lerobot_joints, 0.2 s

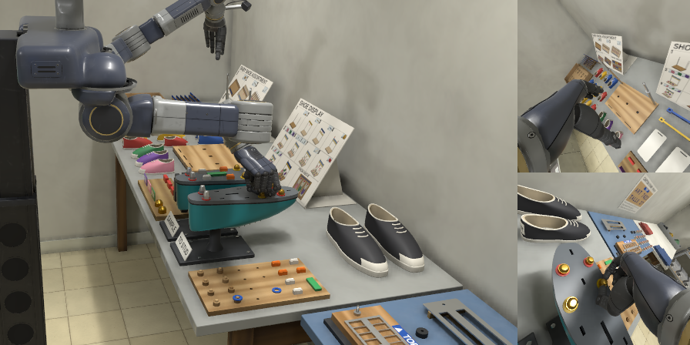R joints 4 86 -102 84 58 -106 134, 495 -47 153, 4 -4 -100, 59 -81 6, 5, tips 17 32 107, 18 60 108, 6 45 63, -10 43 56, -22 42 51. L joints 56 100 -57 54 44 -104 54, 539 559 429, -1 0 -100, -34 -94 0, 96, tips 15 12 123, 21 -106 124, 4 -106 125, -13 -107 122, -28 -104 102. Torso joints 646. Base. Camera -42 -1451 753, 33 88 -33, 94 -33 6
{"right_j1.pos": 4.1, "right_j2.pos": 85.9, "right_j3.pos": -102.0, "right_j4.pos": 84.2, "right_j5.pos": 58.0, "right_j6.pos": -105.9, "right_j7.pos": 134.0, "right_grip.pos": 5, "right_thumb_x.pos": 16.8, "right_thumb_y.pos": 32.4, "right_thumb_z.pos": 106.5, "right_index_x.pos": 18.3, "right_index_y.pos": 59.9, "right_index_z.pos": 108.2, "right_middle_x.pos": 6.5, "right_middle_y.pos": 45.2, "right_middle_z.pos": 62.8, "right_ring_x.pos": -10.0, "right_ring_y.pos": 43.1, "right_ring_z.pos": 55.9, "right_little_x.pos": -22.0, "right_little_y.pos": 41.9, "right_little_z.pos": 50.9, "left_j1.pos": 56.2, "left_j2.pos": 100.0, "left_j3.pos": -57.4, "left_j4.pos": 54.4, "left_j5.pos": 43.7, "left_j6.pos": -103.6, "left_j7.pos": 53.5, "left_grip.pos": 100, "left_thumb_x.pos": 15.1, "left_thumb_y.pos": 12.0, "left_thumb_z.pos": 123.1, "left_index_x.pos": 21.1, "left_index_y.pos": -105.7, "left_index_z.pos": 124.2, "left_middle_x.pos": 4.0, "left_middle_y.pos": -106.2, "left_middle_z.pos": 125.3, "left_ring_x.pos": -12.5, "left_ring_y.pos": -106.9, "left_ring_z.pos": 121.6, "left_little_x.pos": -28.1, "left_little_y.pos": -104.4, "left_little_z.pos": 102.2, "t1.pos": 645.8, "forward.pos": 0.0, "left.pos": 0.0, "turn_left.pos": 0.0}

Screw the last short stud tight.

{"right_j1.pos": 7.5, "right_j2.pos": 89.6, "right_j3.pos": -105.8, "right_j4.pos": 90.3, "right_j5.pos": 57.0, "right_j6.pos": -97.9, "right_j7.pos": 127.0, "right_grip.pos": 7, "right_thumb_x.pos": 16.8, "right_thumb_y.pos": 30.4, "right_thumb_z.pos": 106.6, "right_index_x.pos": 19.0, "right_index_y.pos": 62.0, "right_index_z.pos": 108.3, "right_middle_x.pos": 6.5, "right_middle_y.pos": 44.9, "right_middle_z.pos": 62.7, "right_ring_x.pos": -10.1, "right_ring_y.pos": 43.0, "right_ring_z.pos": 55.8, "right_little_x.pos": -21.6, "right_little_y.pos": 41.9, "right_little_z.pos": 50.8, "left_j1.pos": 56.1, "left_j2.pos": 100.1, "left_j3.pos": -57.4, "left_j4.pos": 54.2, "left_j5.pos": 43.8, "left_j6.pos": -103.6, "left_j7.pos": 53.5, "left_grip.pos": 100, "left_thumb_x.pos": 15.1, "left_thumb_y.pos": 12.0, "left_thumb_z.pos": 123.1, "left_index_x.pos": 21.1, "left_index_y.pos": -105.7, "left_index_z.pos": 124.2, "left_middle_x.pos": 4.0, "left_middle_y.pos": -106.2, "left_middle_z.pos": 125.3, "left_ring_x.pos": -12.5, "left_ring_y.pos": -106.9, "left_ring_z.pos": 121.5, "left_little_x.pos": -28.1, "left_little_y.pos": -104.4, "left_little_z.pos": 102.2, "t1.pos": 644.1, "forward.pos": 0.0, "left.pos": 0.0, "turn_left.pos": 0.0}
